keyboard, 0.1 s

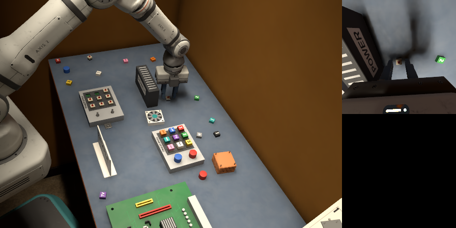R 91 853 937, 0 100 -1, 98 0 21, 30. Camera 880, 8 71 70, 99 -12 0

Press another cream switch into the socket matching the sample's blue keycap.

> f1
